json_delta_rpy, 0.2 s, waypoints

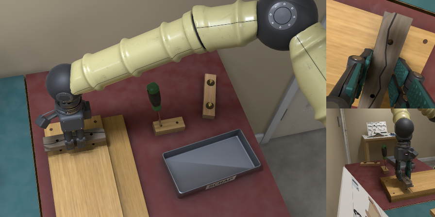R 829 57 93, 0 0 -100, 91 -41 0, 35. Base. Camera 274 316 1099, 39 -41 -82, -64 -77 8

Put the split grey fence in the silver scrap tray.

{"arm": {"position": {"x": -15.9, "y": -16.0, "z": 1.7}, "rotation": {"roll": 0.0, "pitch": 0.0, "yaw": 0.5}, "grip": 0.23}}
